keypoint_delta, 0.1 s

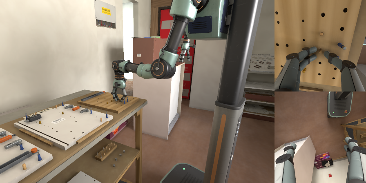R 424 113 1349, 0 100 0, -68 0 -73, 126, tips 0 -75 146, 12 74 147, -12 74 147. L -122 343 958, -5 99 11, 88 9 -47, 18, tips 0 18 145, 12 -17 147, -12 -17 146. Base. Camera 393, 0 29 96, 100 0 0

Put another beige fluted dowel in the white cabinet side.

R500500500 L500500500493499504508501496t500496500i500505500m500504500 B500500500
